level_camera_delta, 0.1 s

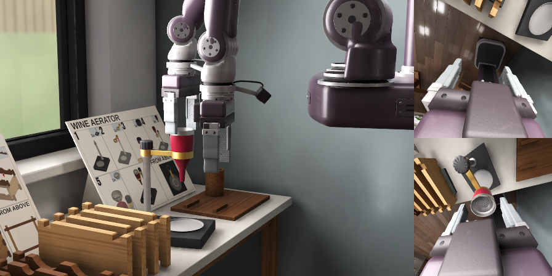R -58 208 1380, 0 100 0, 52 0 85, 76. L 22 241 1145, 0 100 0, 24 0 97, 94. Base. Camera 481, 0 17 99, 100 0 0

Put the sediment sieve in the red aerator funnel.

R510479501500500500500 L500500500500500500500 B500500500
